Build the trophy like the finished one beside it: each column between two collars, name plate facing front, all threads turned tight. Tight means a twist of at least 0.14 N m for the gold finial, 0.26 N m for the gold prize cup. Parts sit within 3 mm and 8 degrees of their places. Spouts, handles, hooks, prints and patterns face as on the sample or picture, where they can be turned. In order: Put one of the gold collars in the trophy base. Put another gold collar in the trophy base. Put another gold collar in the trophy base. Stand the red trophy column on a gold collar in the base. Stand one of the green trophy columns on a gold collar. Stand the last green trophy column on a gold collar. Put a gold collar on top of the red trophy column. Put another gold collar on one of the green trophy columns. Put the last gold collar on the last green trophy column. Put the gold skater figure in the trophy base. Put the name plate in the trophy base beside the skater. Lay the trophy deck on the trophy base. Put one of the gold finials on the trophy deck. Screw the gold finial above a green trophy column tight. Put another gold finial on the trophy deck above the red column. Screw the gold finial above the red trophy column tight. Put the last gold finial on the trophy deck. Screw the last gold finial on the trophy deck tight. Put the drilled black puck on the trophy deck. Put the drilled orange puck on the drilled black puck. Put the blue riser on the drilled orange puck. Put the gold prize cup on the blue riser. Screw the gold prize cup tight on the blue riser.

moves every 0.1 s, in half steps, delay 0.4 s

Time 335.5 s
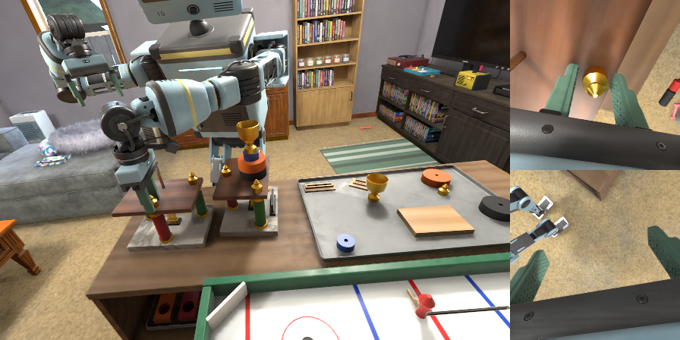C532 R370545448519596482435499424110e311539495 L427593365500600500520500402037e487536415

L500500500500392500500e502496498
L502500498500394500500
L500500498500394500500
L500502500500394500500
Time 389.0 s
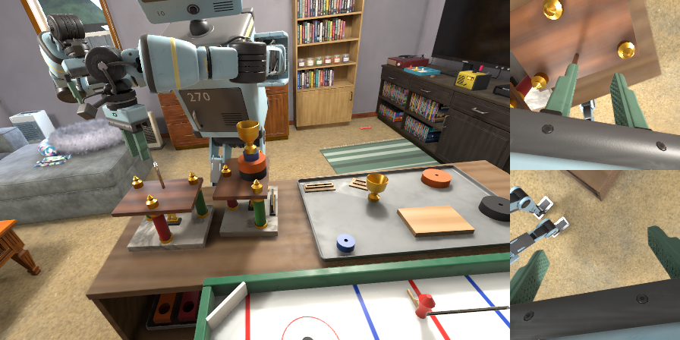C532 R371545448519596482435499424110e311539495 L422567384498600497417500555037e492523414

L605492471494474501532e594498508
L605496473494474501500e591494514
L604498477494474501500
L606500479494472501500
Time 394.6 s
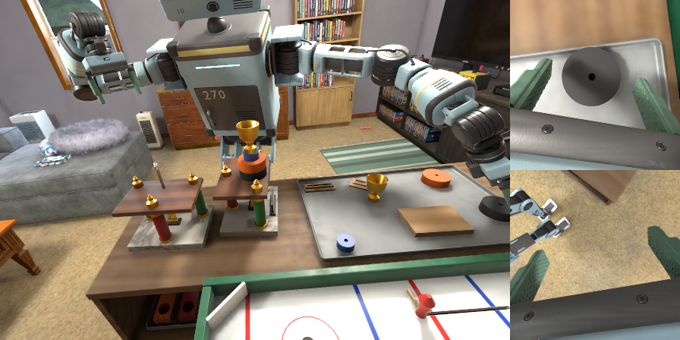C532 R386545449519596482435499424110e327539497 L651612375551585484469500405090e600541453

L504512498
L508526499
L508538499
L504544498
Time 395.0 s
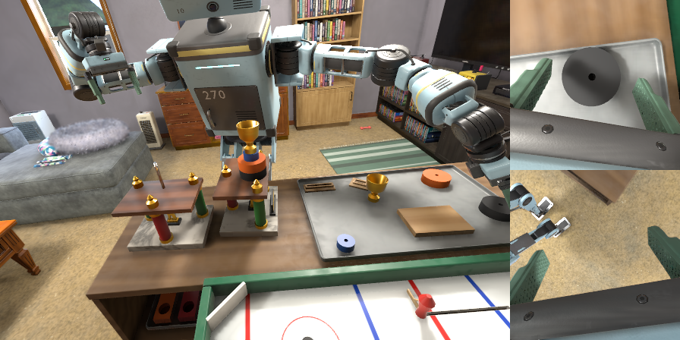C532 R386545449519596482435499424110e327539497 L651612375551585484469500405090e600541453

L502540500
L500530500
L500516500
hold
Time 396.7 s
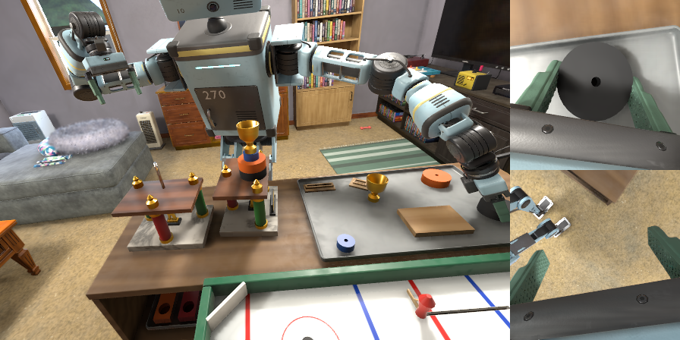C532 R386545449519596482435499424110e327539497 L650623374551585483468500405071e597546449

L403454481500518500500
L401454481500516502500
L401454481500516502500
L401454481500518500500e495486488
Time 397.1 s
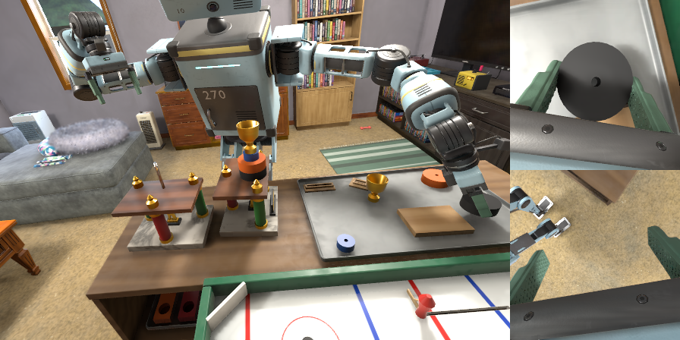C532 R386545449519596482435499424110e327539497 L632615371548585478458500409071e601541455

L401454481500518500500
L401454481500518500500
L403456483500518500500
L403454483500518500500
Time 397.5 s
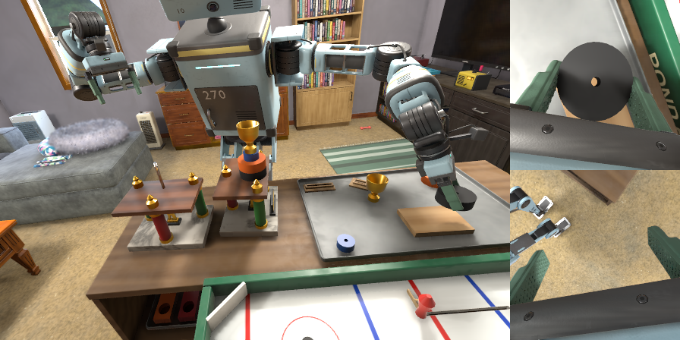C532 R386545449519596482435499424110e327539497 L611605367545585471447500415071e602539456

L403454481500518500500
L401454481500518500500
L401454483502516500500
L401454483500516500500e469484461
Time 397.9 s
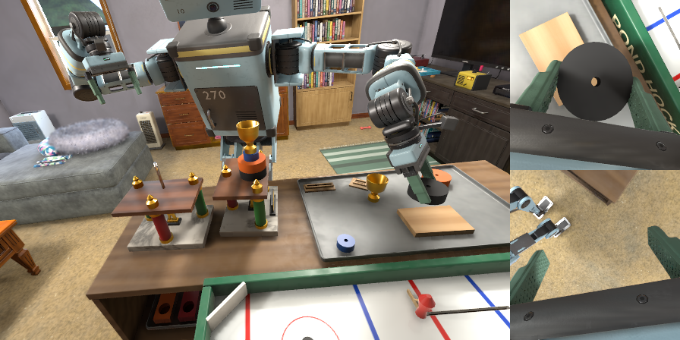C532 R386545449519596482435499424110e327539496 L590595363541585465436500424071e600536452

L401454483500518500500
L401454483500518500500
L401458485500518500500
L399456487500518502500
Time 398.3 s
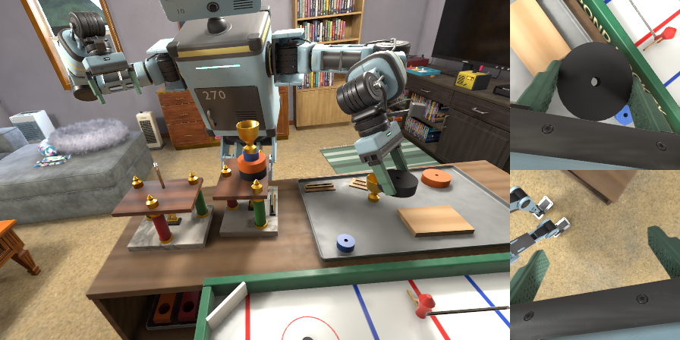C532 R386545449519596482435499424110e327539496 L569585359536585461426500432071e595535444

L398460491500518500500e453480460
L398462493500518500500
L396466497500518500500
L394468500500520500500
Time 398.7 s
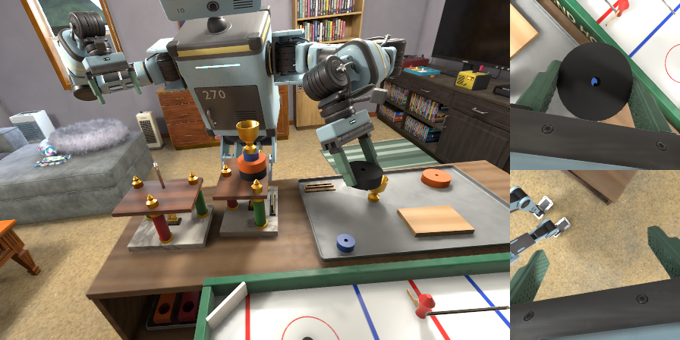C532 R386545449519596482435499424110e327539497 L547576355530585456418500443071e586532435

L393474504500520500500
L393476508500518500500e441484469
L392480512500518502500e436482470
L392482516500520502500
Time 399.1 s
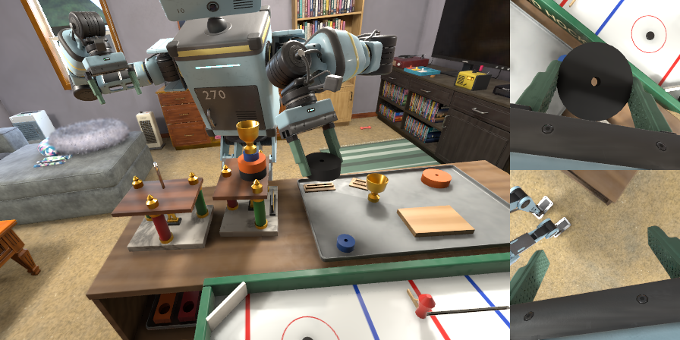C532 R386545449519596482435499424110e327539497 L525568354524585453411500455071e575528426

L394486521500520500500
L394490523500520500500
L393492527500520500500
L395498531500518500500
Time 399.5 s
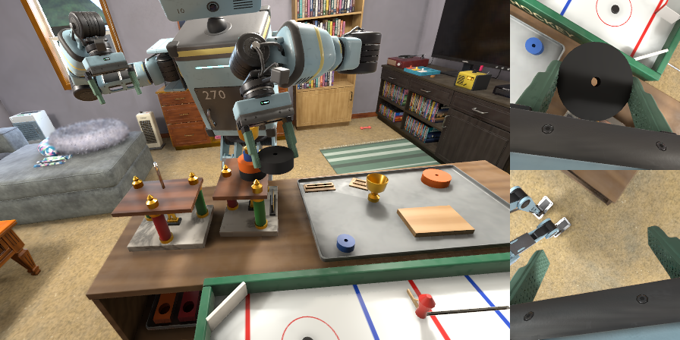C532 R386545449519596482435499424110e327539497 L502563356517585450405500468071e562525419

L397502533498518500500e431492488
L396504535498518500500e430492492
L398506539500518500500e428498494
L398508543500518502500e428500498
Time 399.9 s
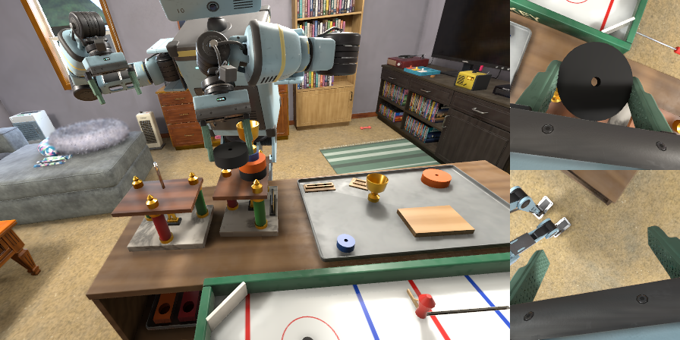C532 R386545449519596482435499424110e327539497 L479561361510585448402500482071e548524415

L400514545500518502500
L402512545500518500500
L408518546500518500500
L416512541500516500500
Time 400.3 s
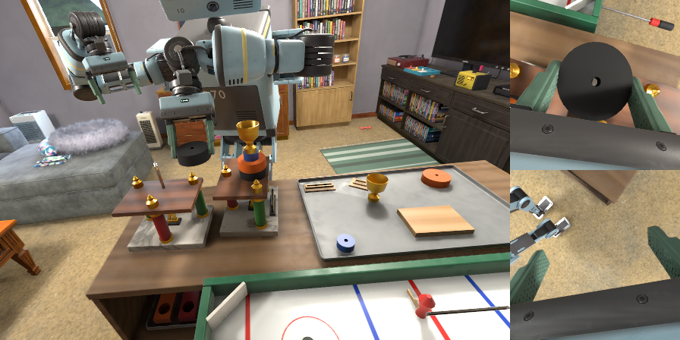C532 R386546449519596482435499424110e327539497 L456563369503585447400500495071e532523413

L435508532500512500500
L454506522500508500500
L477504510
L494502503500502502500
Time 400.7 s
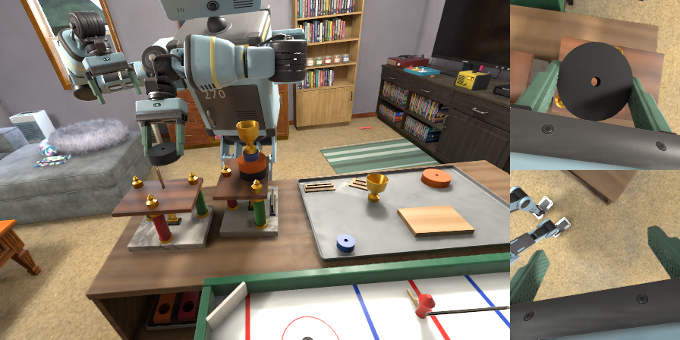C532 R386545449519596482435499424110e327538497 L436566379496585447400500508071e517524413

hold
hold
L500510502
L498522502
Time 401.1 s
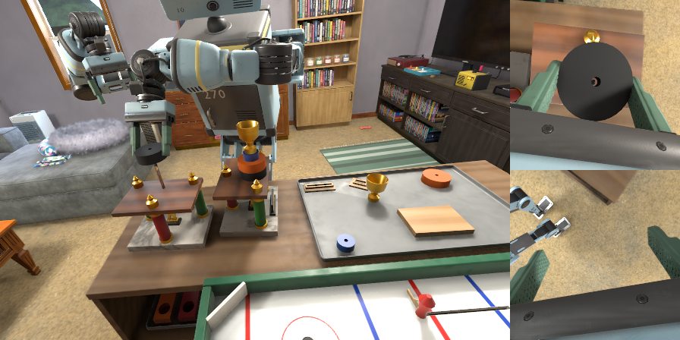C532 R386545449519596482435499424110e327538497 L427567383493585447401500513071e508525415

L498526500
L500522500
L502520500
L502518500
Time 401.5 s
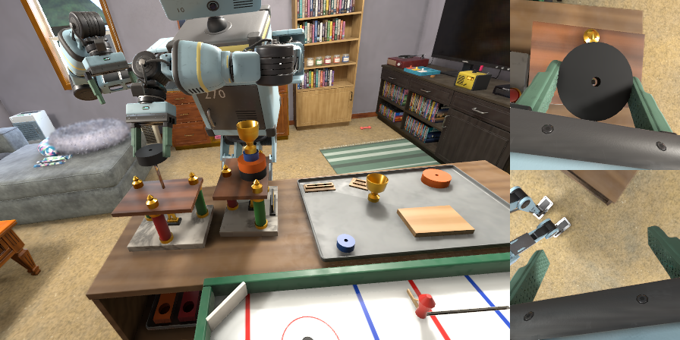C532 R386545449519596482435499424110e327538497 L427569383493585447401500513071e508526415

L500510500
hold
hold
hold
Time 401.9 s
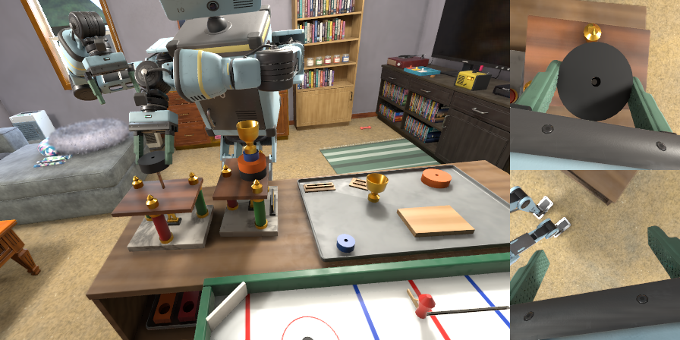C532 R386545449519596482435499424110e327538497 L427574383493585447401500514071e508529414

L500518500
L500540500
L500560500e498526498
L500564500e498526500
L500554502
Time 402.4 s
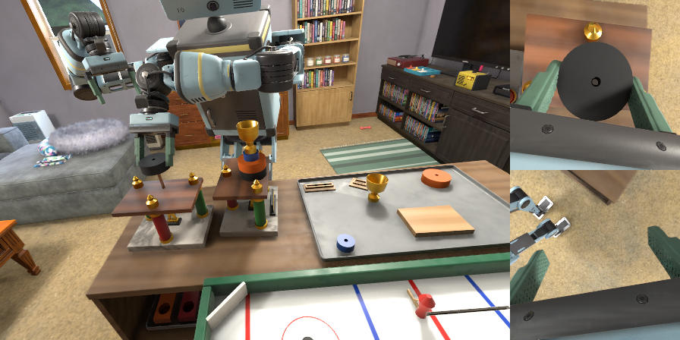C532 R386545449519596482435499424110e327538497 L427575383493585447401500513071e508530414

L500536500
L502522502
hold
hold
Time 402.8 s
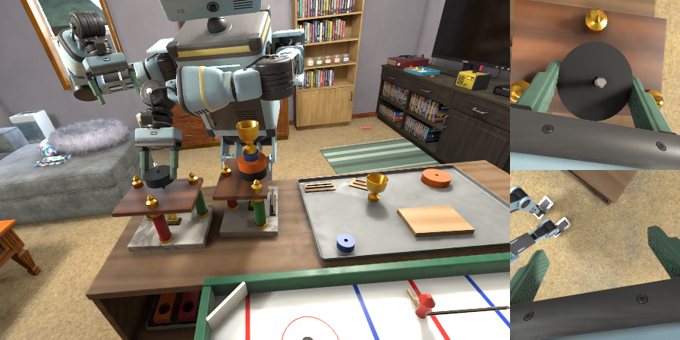C532 R386546449519596482435499424110e327539497 L427586383493585447401500513071e508535414

L500502500500500500515
hold
hold
hold
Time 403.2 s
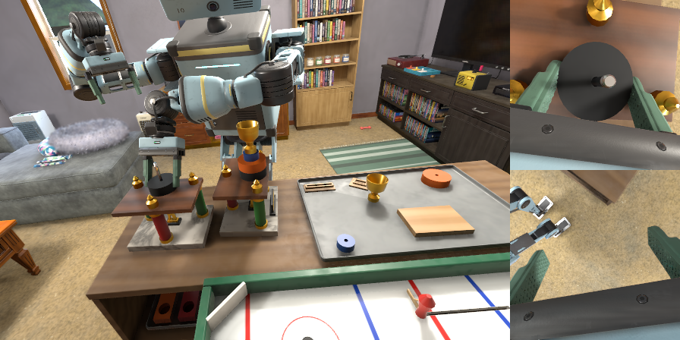C532 R386545449519596482435499424110e327539497 L427591383493585447401500514071e508537414

L500496500
L500478500
L500456500
L504430498
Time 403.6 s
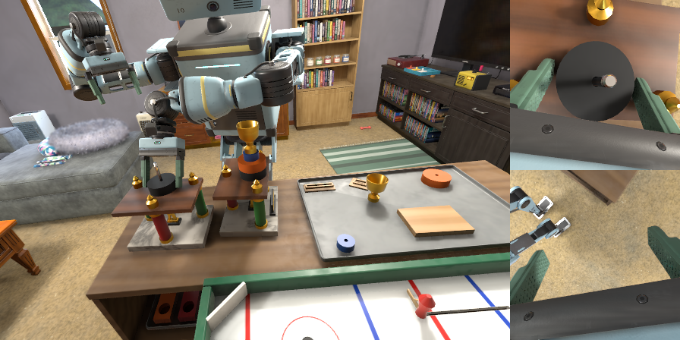C532 R386545449519596482435499424110e327539497 L427591383493585447401500514086e508538415

L512412495502498500500
L535410489504496498500
L558420481504494498500
L581440475506490499500
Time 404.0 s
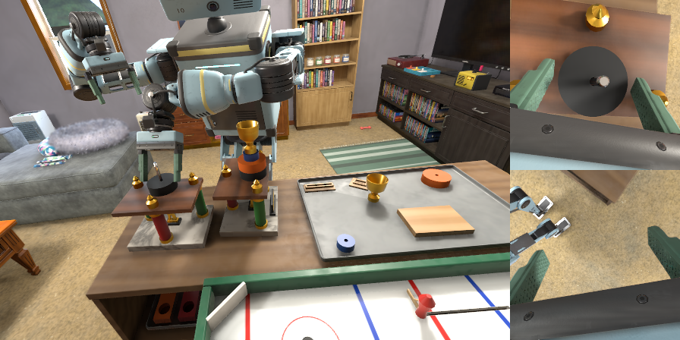C532 R386545449519596482435499424110e327539497 L427585383492585447401500514086e508535414

L597460471508488499500e579476493
L603474471508488499500
L605478473508488501504
L606482477508488501500
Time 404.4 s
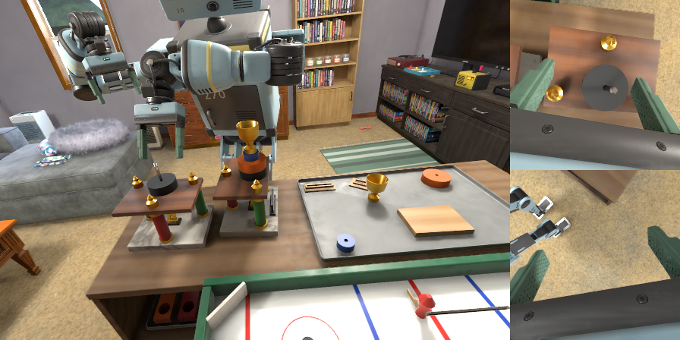C532 R386545449519596482435499424110e327539497 L436567380495586449401500510086e514526413

L608488482508486499500
L610492486508486499500
L610494488508486501500e585498520
L611502494510486501500e588500526
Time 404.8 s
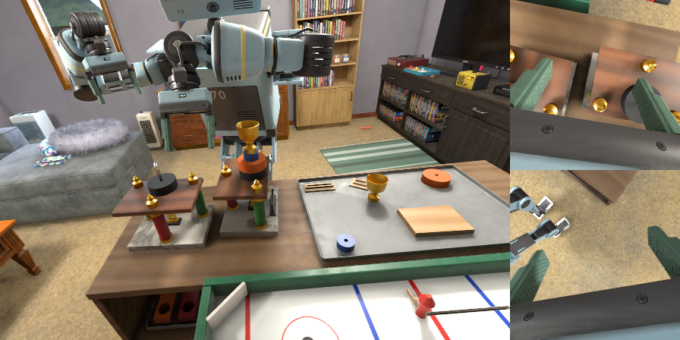C532 R386545449519596482435499424110e327539496 L459561374499589454400499501090e532523412

L611506498508488499500
L610512502508488499500
L610514506510486501500
L608520510510486501500
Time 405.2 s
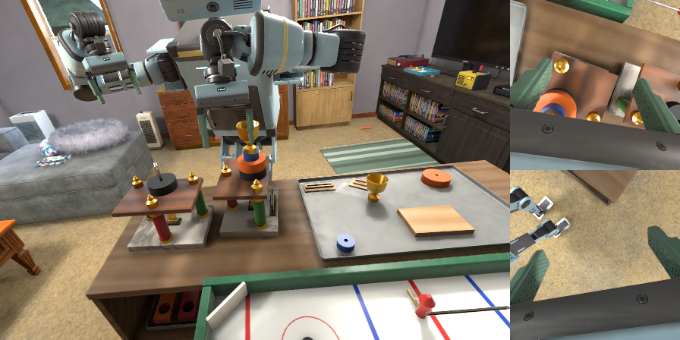C532 R386545449519596482435499424110e327539497 L482559371503591459400499491090e551523415

L607524514508486501500
L605530519508488501500
L602534523508488503500e569512556
L600538525508488503500e565510560
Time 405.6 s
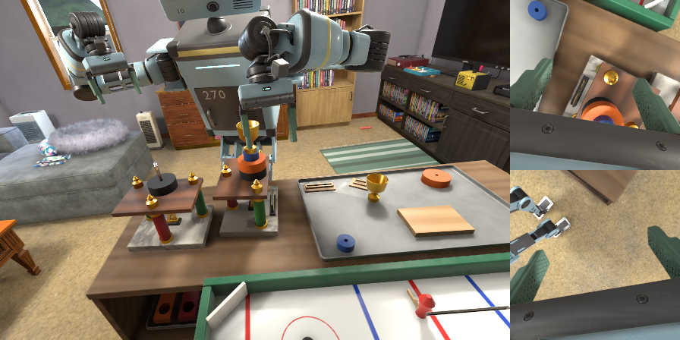C532 R386545449519596482435499424110e327539497 L506562372506594466402499481090e569526423

L600540529508488503500e561512564
L597542533508488501500
L595544533508488501500
L595544533508488503500
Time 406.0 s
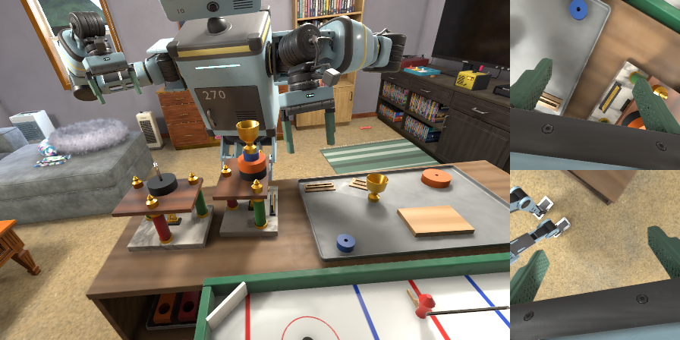C532 R386545449519596482435499424110e327539497 L529569377507596472404499472090e585529434

L593546532508488503500
L595546535506488503500
L595544533506488503500
L595544533508488503500
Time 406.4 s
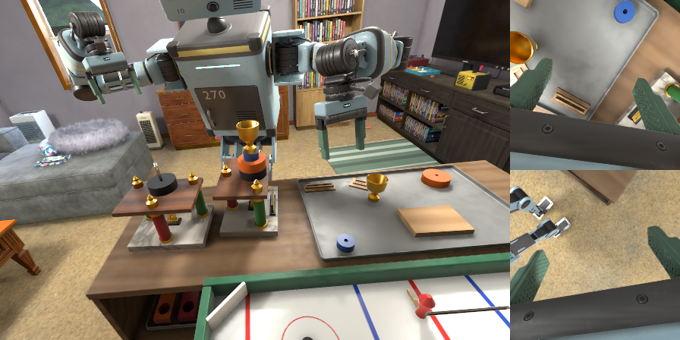C532 R386545449519596482435499424110e327539497 L550578383508597478407500464090e597532448

L593544532508488503500
L595544533506488503500
L595544535506488505500
L595544535508488505500
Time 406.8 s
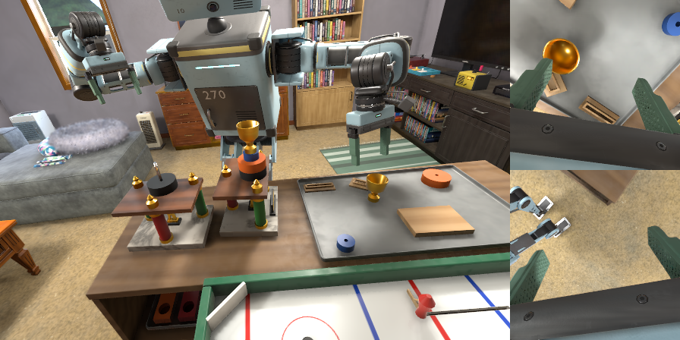C532 R386545449519596482435499424110e327539497 L570587391507598484410500456090e606534464

L593544532508488503500
L593546532506488503500e507500531
L593544532506488505500e506506525
L593544532506488505500
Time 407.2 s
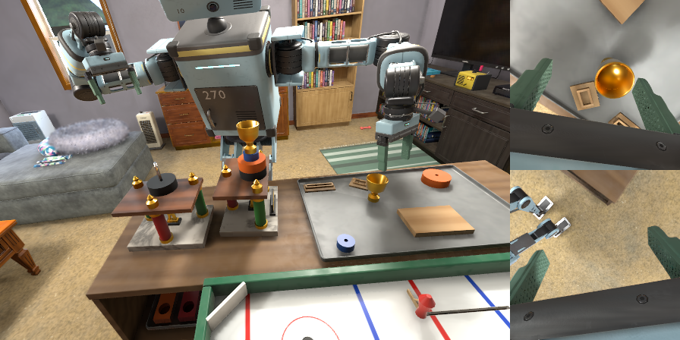C532 R386545449519596482435499424110e327539497 L591597398506599489415499448090e610533476

L593544532506488505500
L589542532506490503500
L580538527504490502500
L562530522504492502500
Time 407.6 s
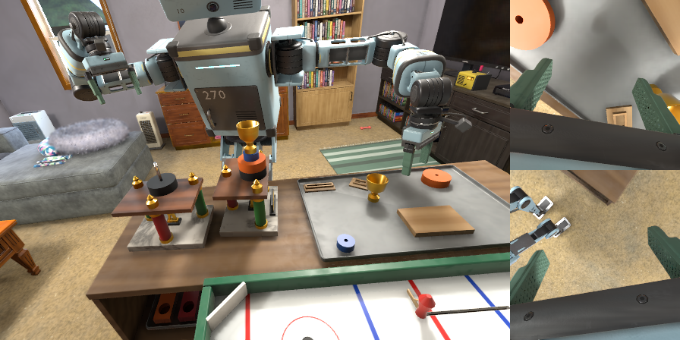C532 R386545449519596482435499424110e327539497 L611607405503600495420499440090e611533482

L545520516504494502500
L523510508
L508504503
hold
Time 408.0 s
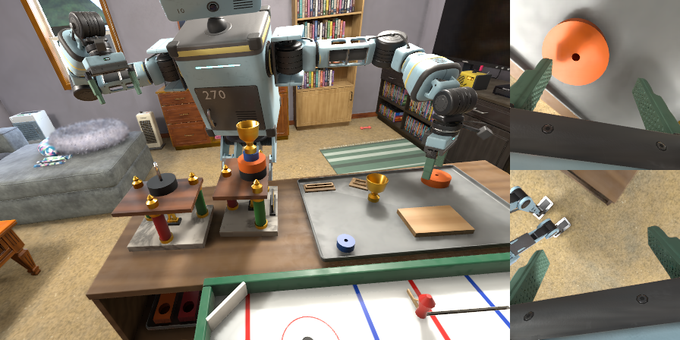C532 R386545449519596482435499424110e327539497 L629615412501600499425500434090e611533483

L500500500
L500502500
L500514500
L500526500
L500530498
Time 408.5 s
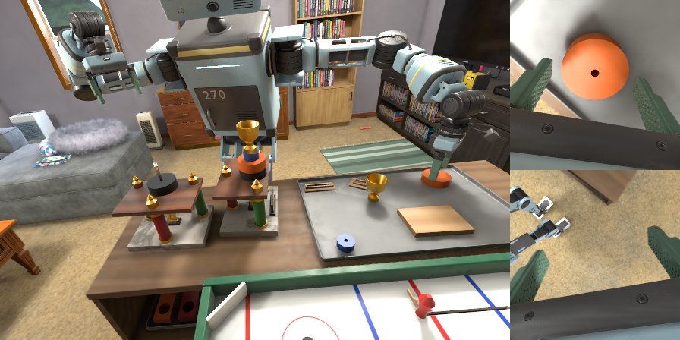C532 R386545449519596482435499424110e327539497 L634617413500600500426500433090e611534481

L500528498
L500518500
hold
hold
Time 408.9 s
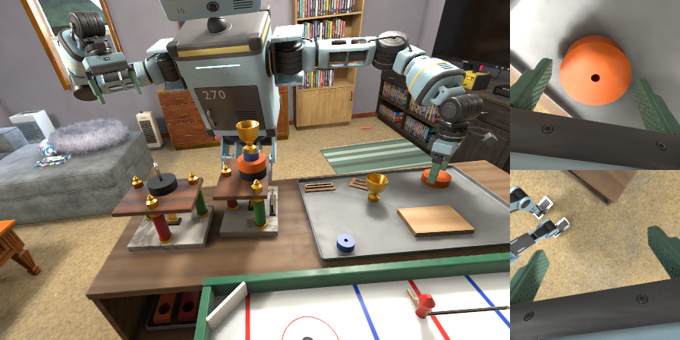C532 R386545449519596482435499424110e327539497 L634621413500600500426500433090e610534480

L500500500498500500479
L500502500
L500502502500500500500
hold
hold
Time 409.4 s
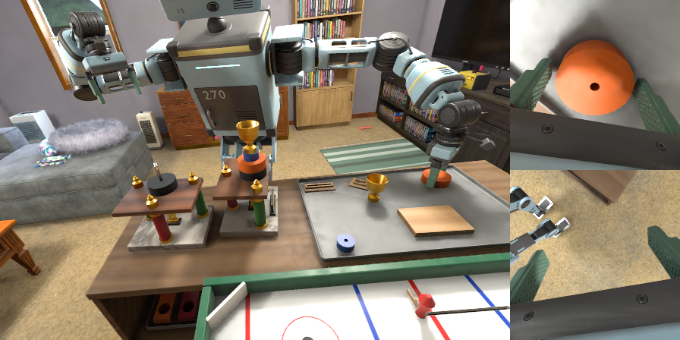C532 R386545449519596482435499424110e327539497 L634624413500600500426500433090e610535478

L500502500
hold
hold
L498482500
L490460497500502500500
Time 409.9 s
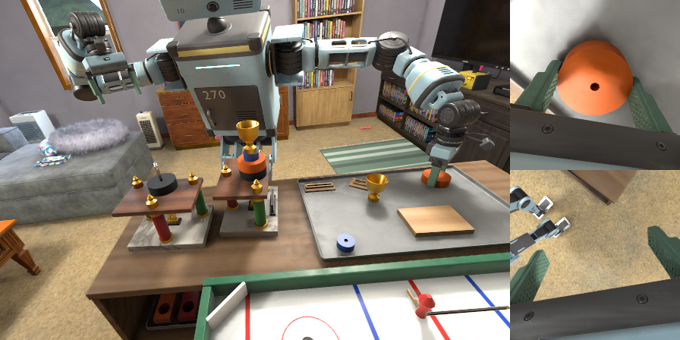C532 R386545449519596482435499424110e327539497 L634624413500600499426500433071e610535478

L469442489500506500500
L445436481502510500500
L424444471500514500500
L409458466500518500500
L403466465500520500500
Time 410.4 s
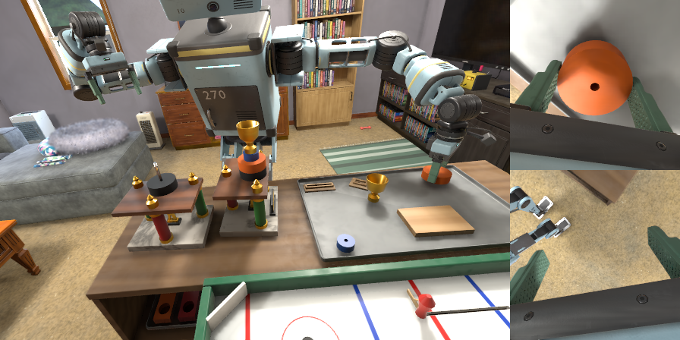C532 R386545449519596482435499424110e327539497 L632619413500600499425500434071e611534480

L403468465500520500500
L403468465500518500500
L401468465500518500500
L401466465502518502500
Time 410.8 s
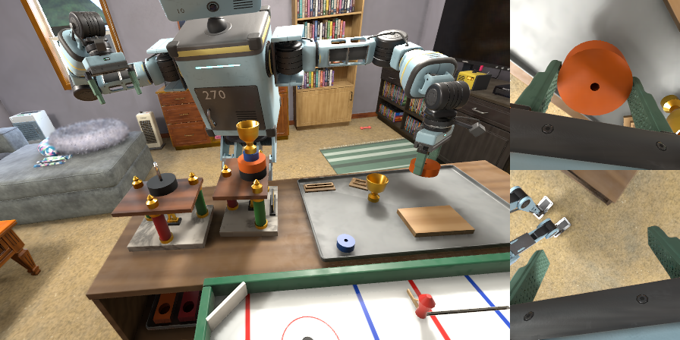C532 R386545449519596482435499424110e327539497 L615608406500600499418500443071e611532481

L403466465502520502500
L403468463500520500500
L403468465500518500500
L403466465500518500500e474498435
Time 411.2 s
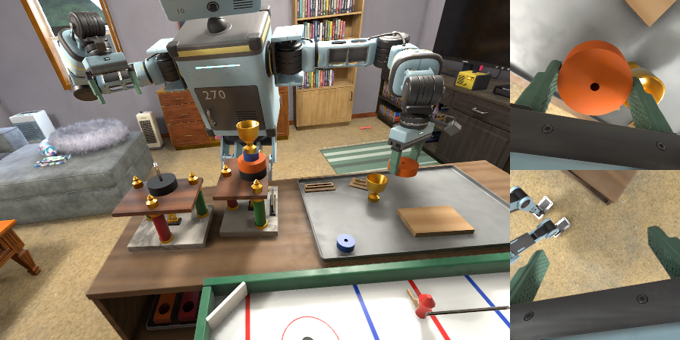C532 R386545449519596482435499424110e327539497 L594601399500600499411500455071e609533475

L403466465500520500500
L403464463500520500500
L403468465500518502500
L403468465500518502500
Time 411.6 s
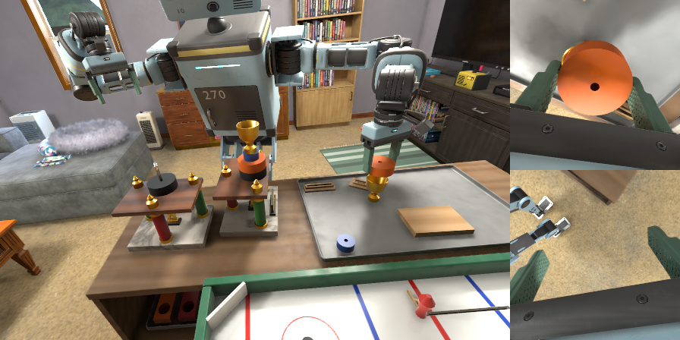C532 R386545449519596482435499424110e327539497 L573594391500600500405500468071e605535463

L403468467500518500500
L403466465500518500500e442486433
L403466465500520500500
L401468467500520500500
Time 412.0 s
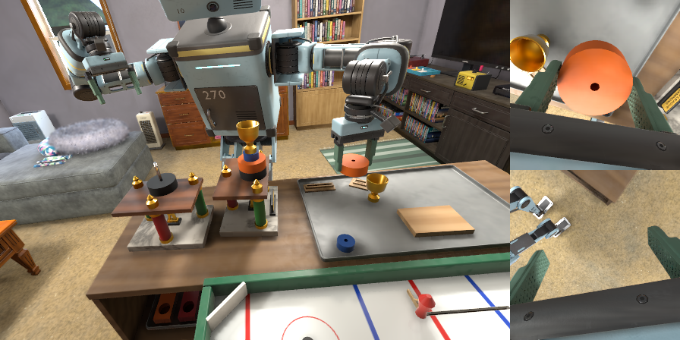C532 R386545449519596482435499424110e327539497 L552587383500600500402500482071e598534449

L400470471500520500500
L398470475498520502500
L397472479498520502500e420482451
L397474483500520500500e418480456
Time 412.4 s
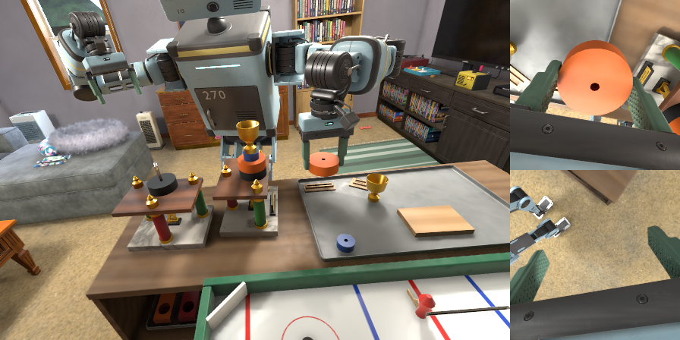C532 R386545449519596482435499424110e327539496 L531580376500600500400500496071e585532434

L397476487500520500500e417484462
L394480493500520500500e413488466
L394478495498520500500e412486472
L394482501498520500500e412488478
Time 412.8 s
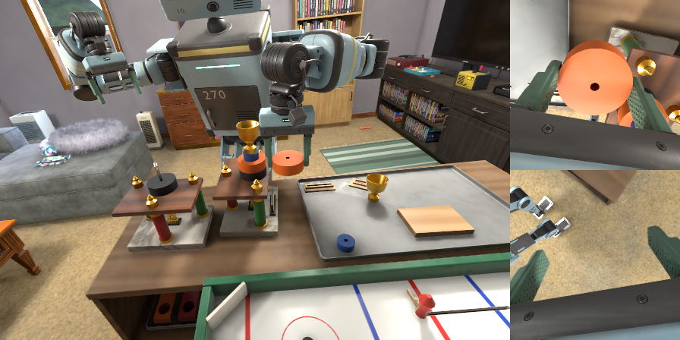C532 R386545449519596482435499424110e327539497 L509574371500600500401500511071e569529422

L393486506500520500500e409490484
L392488512500522502500e409490488
L394490517500522502500e410490494
L396492521500520500500
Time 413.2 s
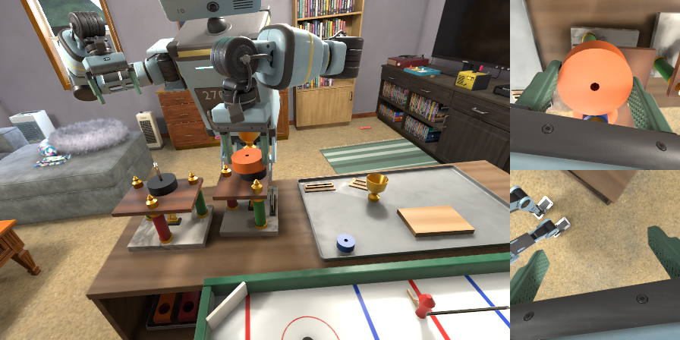C532 R386545449519596482435499424110e327539496 L486569369500600500403500526071e550526415

L395494525498520500500
L395498531498520500500
L399500533500520500500
L406500536500518500500
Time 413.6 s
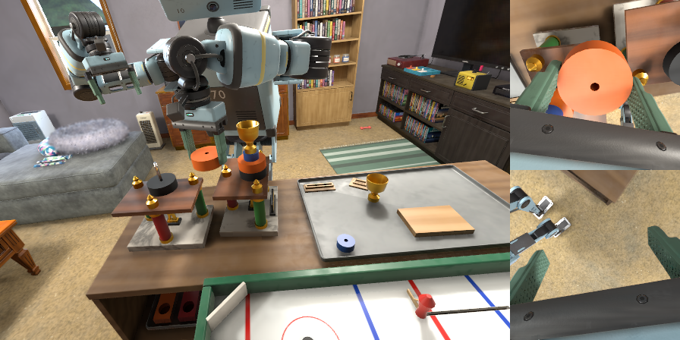C532 R386545449519596482435499424110e327539497 L463567372500600500409500541071e530524412

L415502535500516502500e424494521
L433502530500514502500e440492519
L452502522500510500500
L475502512
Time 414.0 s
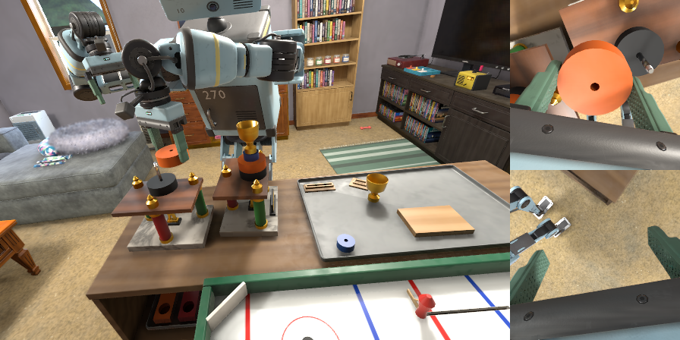C532 R386545449519596482435499424110e327539497 L441567379500600500416500554071e510524414

hold
hold
hold
hold
